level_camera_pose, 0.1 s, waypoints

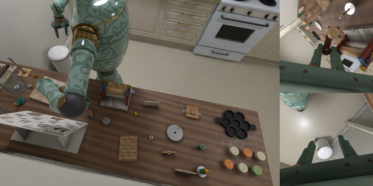R -536 863 968, -17 98 -13, -71 -21 -67, 59. L -222 778 361, 85 52 -11, -24 56 79, 21. Base. Camera 1014, 7 87 48, 100 -8 0
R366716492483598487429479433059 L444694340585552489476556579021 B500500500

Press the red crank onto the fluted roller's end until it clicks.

R366716492483598487429479432059 L444694340585551489476556579000 B526492483
